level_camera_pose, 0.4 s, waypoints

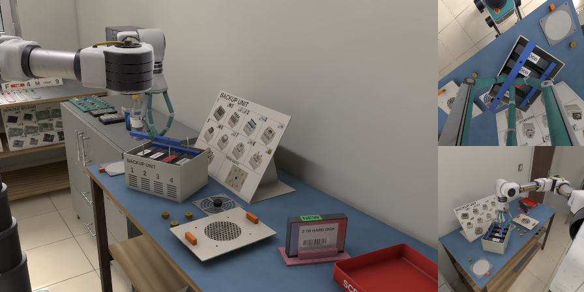R -197 447 1306, 0 100 0, 50 0 87, 10, tips 0 -18 199, 5 6 197, -5 6 197. Base. Camera 1463, 0 35 94, 100 -1 0
R451612576500600500550500587010t500500500i500500500m500500500 B500500500

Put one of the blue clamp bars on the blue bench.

R450610574500600500553500585000t500512496i494493497m506493497
